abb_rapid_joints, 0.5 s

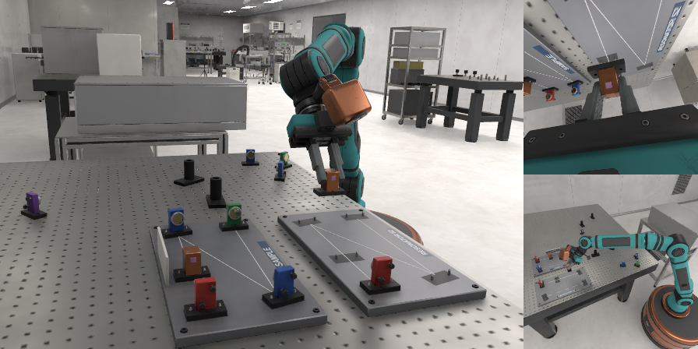R joints -22 25 76 31 47 -49, 922 440 130, 37 56 -74, -83 56 1, 24. Base. Camera 1641 862 354, -75 -61 -26, -64 77 3
MoveAbsJ [-22.1,24.7,76.3,31.0,46.6,-48.5], vmax, fine, tool0;
g_MoveTo 23.8;
Set_base [0.0,0.0,0.0];

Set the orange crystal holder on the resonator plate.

MoveAbsJ [-24.8,34.5,65.6,30.2,46.2,-46.5], vmax, fine, tool0;
g_MoveTo 0.3;
Set_base [0.0,-0.1,0.0];
